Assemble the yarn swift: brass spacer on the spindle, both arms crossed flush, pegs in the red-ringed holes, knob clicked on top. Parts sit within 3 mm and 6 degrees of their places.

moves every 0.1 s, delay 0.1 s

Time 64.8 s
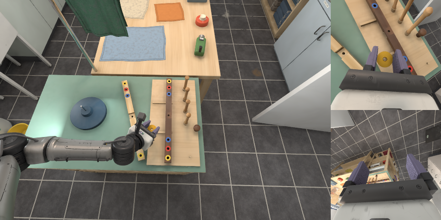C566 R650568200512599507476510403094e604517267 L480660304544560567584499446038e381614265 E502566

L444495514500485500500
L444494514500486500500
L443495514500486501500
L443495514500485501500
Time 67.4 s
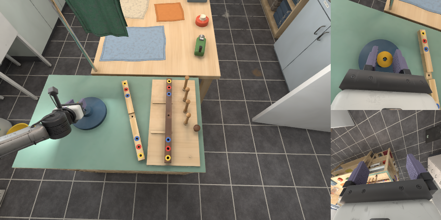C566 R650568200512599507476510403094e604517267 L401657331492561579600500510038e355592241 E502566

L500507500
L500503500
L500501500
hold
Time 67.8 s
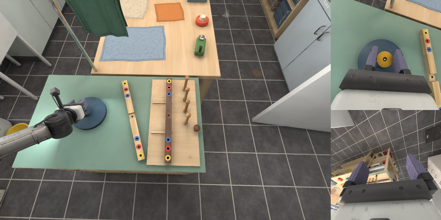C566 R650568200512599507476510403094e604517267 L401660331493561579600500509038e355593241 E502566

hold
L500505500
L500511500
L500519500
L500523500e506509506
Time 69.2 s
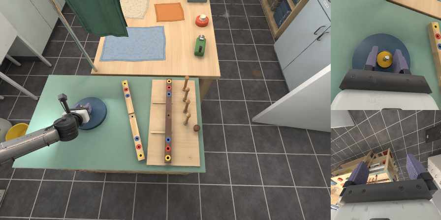C566 R650568200512599507476510403094e604517267 L401671331492560579600501509038e358599244 E502566

hold
hold
hold
hold
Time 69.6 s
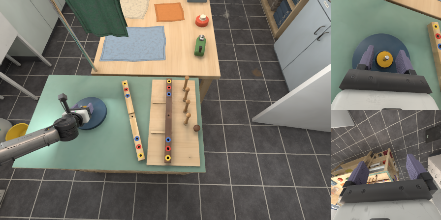C566 R650568200512599507476510403094e604517267 L401671331492560579600501509056e358599244 E502566

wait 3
L500496496
L501491492
L502486486
L505484483500500499490
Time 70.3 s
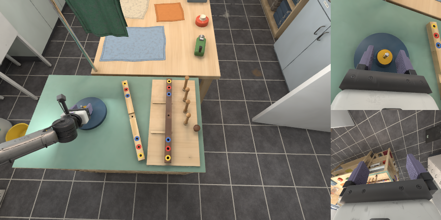C566 R650568200512599507476510403094e604517267 L401668328492560579600501509056e357597242 E502566

L515486483500499499500
L528491487500497500500
L542497491499496500500
L549501493499496500500
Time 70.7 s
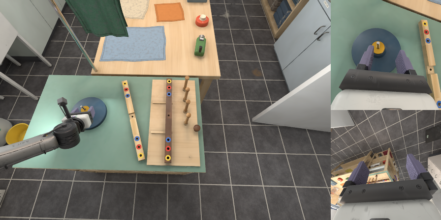C566 R650568200512599507476510403094e604517267 L409664323490561579599500512054e356596241 E502566

L552503495499495499500
L553503495499495499500
L553503494498495500500e532528529
L552503494498495500500e536528528
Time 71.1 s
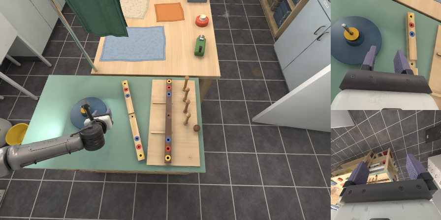C566 R650568200512599507476510403094e604517267 L434665320485563576598500520046e369610254 E502566

L552503495499495500500e539528526
L550504495499495499500e541526523
L542507495499496499500
L530510496
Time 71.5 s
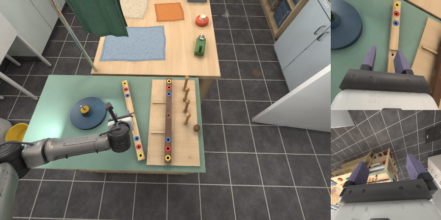C566 R650568200512599507476510403094e604517267 L454666317480564574596499527046e385621263 E502566

L517510498
L507508499
L502504500
hold
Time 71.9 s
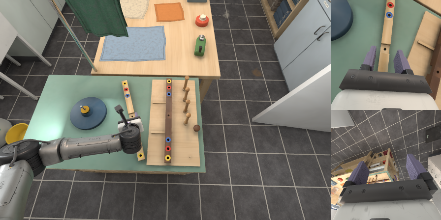C566 R650568199512599507476510403094e604517267 L459670317480564574596499527046e390624264 E502566

hold
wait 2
L500507501500499500500
L500515503500499501500
L500521503
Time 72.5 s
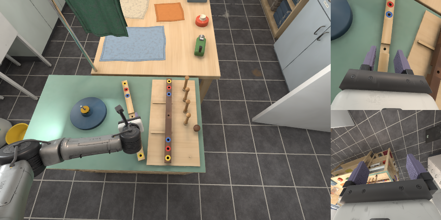C566 R650568200512599507476510403094e604517267 L459672317479564574596500528046e391625264 E502566

L499522504
L499517503
L500510502
L500504501
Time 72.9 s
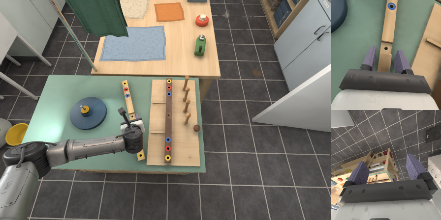C566 R650568199512599507476510403094e604517267 L459679319479564574596500528046e393627263 E502566

hold
hold
L500500500499499500460
L499500500499499500460
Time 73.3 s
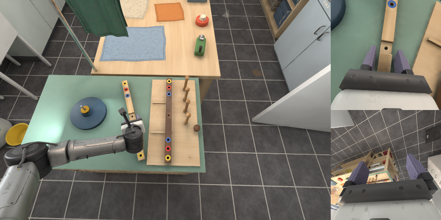C566 R650568200512599507476510403094e604517267 L459680319478564574596500528046e393628263 E502566

L500500500500500500460
hold
L500500500500500500460
hold
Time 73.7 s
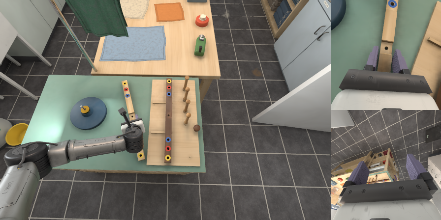C566 R650568200512599507476510403094e604517267 L459680319478564573596500528030e393628263 E502566

hold
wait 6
L500492500
L497484502500499500500
L487479511500494500500
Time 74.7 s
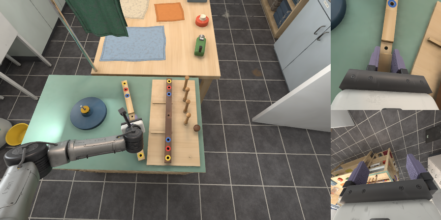C566 R650568199512599507476510403094e604517267 L458678319478565573596500528030e392626263 E502566

L476479519500488500500
L468480525501483500500
L464480527501482500500
L462480524501481500500
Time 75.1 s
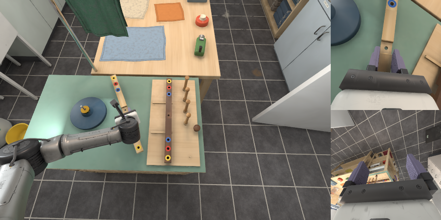C566 R650568200512599507476510403094e604517267 L448670327465565568589500546030e390622265 E502566

L461479520500481500500
L460479511500481501500
L458478504500481501500
L458478495501481500500
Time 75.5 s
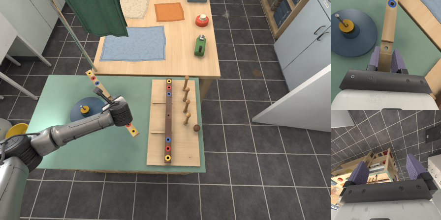C566 R650568200512599507476510403094e604517267 L431661334448565556573500568030e386618266 E502566

L458478490501482500500
L463485489500484501500
L469493492500488501500
L482501496500493500500
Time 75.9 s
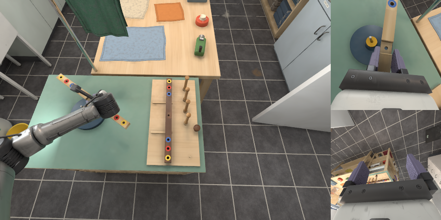C566 R650568200512599507476510403094e604517267 L416654331436564543556500583030e380615263 E502566

L491505498
hold
hold
hold
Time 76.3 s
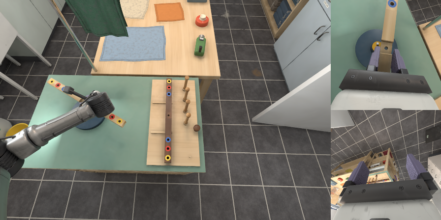C566 R650568199512599507476510403094e604517267 L411655329434564538550500586030e378615261 E502566

hold
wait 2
L495500498
L490501495
L485503493
